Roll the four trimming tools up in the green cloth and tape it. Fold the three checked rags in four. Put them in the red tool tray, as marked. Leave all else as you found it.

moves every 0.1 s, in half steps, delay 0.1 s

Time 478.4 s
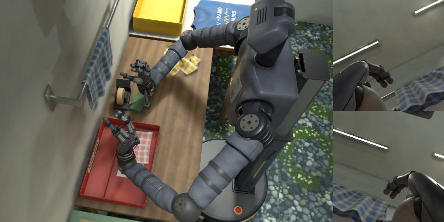C557 R472741449430434473570429493046t515516624i524577626m506577625r490540566l479539560e536773525 L461737394438434541430571507046t515484624i524423625m506423625r490460566l479461559e525757323

R488498500t500501500i500499500 L492498502t501499500
R476494501m500499500 L485494505m500501500
R469490500m499500500 L479490508m500500501
R465486499t500505500i500497500m500498500r500500499l500500499 L476486511t500495500i500502500m500502500
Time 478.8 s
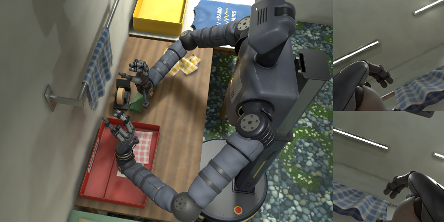C557 R468740449430434473570429493045t515517624i524576626m506577625r490540566l479539560e534772523 L459736395438433541429571507045t515483624i524423625m506423625r490460566l479461559e523757325

R463484497t500502500i500498500m500498500r499500500l501500500 L476484511t500498500m500502500
R464480495t500503500i500497500 L476480513t500497500m500503499
R468478494i500499500m500498500 L474478513t500499500i500502500m500502500
R474476493t500503500i500497500r500500499 L477476515t500497500i500501500
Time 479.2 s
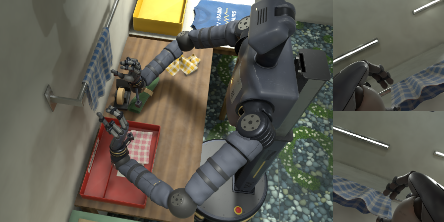C557 R461737449430434473570429493040t515520624i524574626m506575625r490540566l479539559e531770520 L455733397438433541429570507041t515480624i524425625m506425625r490460566l479461559e521756327

R478476492t499500500i500499500r501500500 L480474512t500499500i500502500m500501500
R484480493m500499500 L488478511t500497499i500501500m500502499
R491486494i500501500 L493486506t500501500m500501500
L496494503
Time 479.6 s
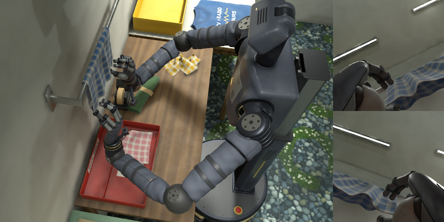C557 R456732447430434473570429493037t515521624i524572626m506573625r490540566l479539560e528768518 L450728400438433541429570507036t515478624i524427625m506427625r490460566l479461559e518755330

R500498500
hold
hold
hold
hold
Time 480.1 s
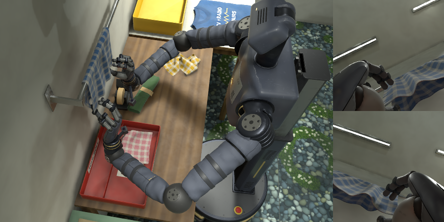C557 R456731447430434473570429493038t515520624i524573626m506573625r491540566l479539560e527768517 L450727400438434541430571507037t515479624i524427625m506427625r490460566l479461559e517755330

hold
Rt500502500i500498500m500499500 Lt500498500m500501500
Rt501506499i499496499m500497499r499501498l500500499 Lt500494499i500502500m500503499r500499499l500500499
Rt500501500i500498500m500499500r499500500l499500500 Lt500499500i500500501m500501500r500499500l500499500
Rt500504500i500497500m500498500r500500499l500500499 Lt500496499i500502500m500503499r500500499l500500499
Rt500499500i500501500m500501500r500500501l500500501 Lt500502500i500499500m500499500r500500501l500500501
Rt500504500i500498500m500498500r500500499l501500500 Lt500497500i500502500m500502500r500500499l500501500
Rt500500501i500499500r500500501 Lt500500501i500503500m500501501r500500501l500500501
Rt500502500i500498500m500499500r500501500 Lt500499500i500502500m500501500
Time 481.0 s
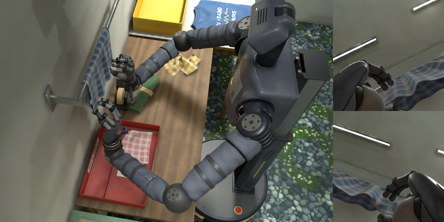C557 R456731447430434473570429493030t515525624i524569625m506570625r490540565l479539559e527768518 L450727400438434541430571507031t515475624i524428625m506430625r490460565l479461559e518755330

Rt500499500i500501500m500499500r500500501 Lt500501500i500502500m500501500
Ri500501500
Rt500501500i500499500m500500501 Lt500499500
Rt500506499i500496499m500499499r500500499l500500499 Lt500495499i500502499m500502499r500500498l500500499
Rt500501500i500499500m500499500r500501500l500500501 Lt499500500i500501500m500500501r500500499l501500500
Rt500504499i500498499m500497499r500500499l500500499 Lt500497500i500502500m500502500l501500499
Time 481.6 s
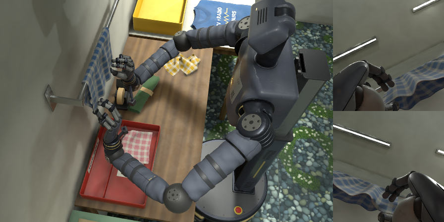C557 R456731447430434473570429493024t515528624i524566625m506569625r490540566l479539559e527768517 L450727400438434541430571507026t515473624i524432625m506432624r490460565l478461559e518755330

Rt500499500i500501500m500501500r500500501l500500501 Lt500494499i500504499m500503499r500500497l501500497
Rt500504500i500499500m500499500r500500499l500500499 Lt500501500i500501500m500501500r500500501l500500501
Rt500498501i500502501m500501501r500500501l500500501 Lt500498500i500501500m500502500r500500501l499500500
Rt500502500i500499500m500498500r500500499l500500499 Lt500503501i500498501m500499501r500500502l500500502
Rt500499500i500498500m500498500r500500501l500500501 Lt500497500i500501500m500501500r500500499l500500499
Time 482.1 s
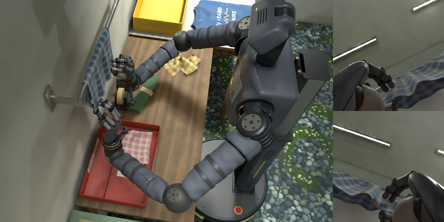C557 R456731447430434473570429493023t515530624i524567625m506568625r490540566l479539559e527768517 L450727400438434541430571507022t515471623i524434625m506434625r490460565l479461559e518755330

Rt500502500i500499500m500499500r499500500 Lt500500501r500500501l501500501
Rt500506499i500498500m500498500r500500498l500500499 Lt500498500m500502500r499500500l501500500
Rt500499500i500501500m501500500r500501500l501500500 Lt500501500m500501500r500500501l500500501
Rt500503499i500498499m500498499r500500499l501500499 Lt500497499i500501500m500501500
Rt500506498i499495499m500496499r500500497l500500497 Lt500499500i500502500m500502500
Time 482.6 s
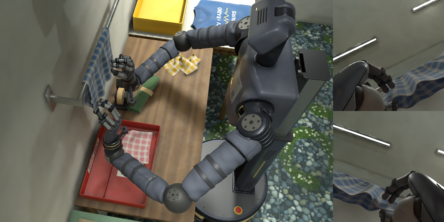C557 R456731447430434473570429493019t515531624i524565625m507565625r490541565l479539559e527768517 L450727400438434541430571507020t515470624i524435625m506436625r490460566l479461560e518755330

Rt501509498m500495499r500500497l500500497 Lt500498500i499500500m500501500
Rr500500497 Lt500495499i500502500m500503499r500500498l501500498
Rt500504499i500498499m500498499r500500497l501501498 Lt500500501m500501500r499500500l501500500
Ri500498500m500498500l501501498 Lt500499500i500501500m500501500
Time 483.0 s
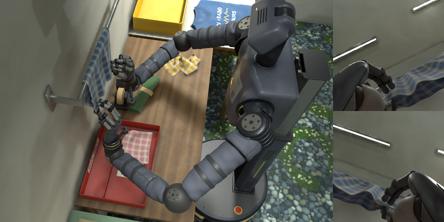C557 R456731447430434473570429493006t516540622i523560624m506561624r490540562l479539556e527768517 L450727400438434541430571507014t515466623i523437625m506438625r490460565l479461559e518755330

Rt500502500r500500497l501501498 Lt500501501i500502501m500501501r500500501l500500501
Rr500501497l500500498 Lt500498500i500501500m500501500
Rt500502500i500498500m500498500l500500498 Lt500493498i500503499m500503499r500499498l500500498
Rt500502500i500497500r500501498l500500498 Lt500498499i500502499m500501499r500499500l501500500
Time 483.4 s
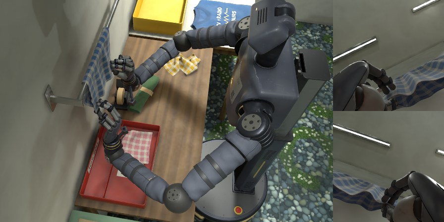C557 R456731447430434473570429493002t516542621i523558624m506559624r490541558l479540553e527768517 L450727400438434541430571507013t515466624i523439625m506439625r490460566l479461560e518755330

Rm500498500l500501498 Lt500496499i500503500m500503500r500500499l500500499
Rt500500501i500499500r499501499 Lt501494498i499504499m500504499r500500497l500500497
Rt500502499i500498499m500498499 Lt501493498i499504499l501500497
Rt500504499i500497499m500497499r500501499 Lt500494498i500504499m500503499r500500497
Rr500501499 Lr500500497l501499498
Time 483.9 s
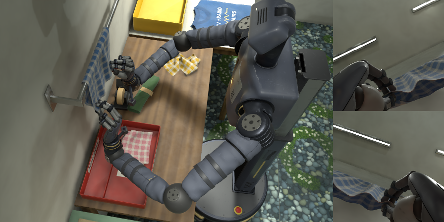C557 R456731447430434473570429493000t516543622i523556624m506557624r490542557l478541551e527768517 L450727400438434541430571507000t516458622i523443624m506444624r490460563l479461556e518755330

Ll500500498
Lr500500497l500500498
Lt500497499m500501499r500499497l500500498
Ll500499498
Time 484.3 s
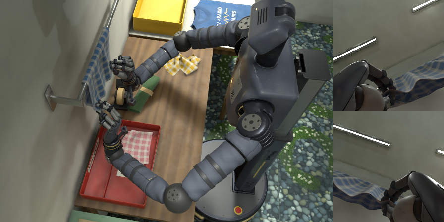C557 R456731447430434473570429493000t516543622i523556624m507556624r490543556l478541551e527768517 L450727400438434541430571507000t516457621i523444624m506445624r490460560l479461554e518755330

Lr500499498
Lm500501500r500499498l500499499
Li499503499l500499499
Lr499499499
Lr499499499l500499499
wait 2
R504498499500500498500 L504498499500500498500
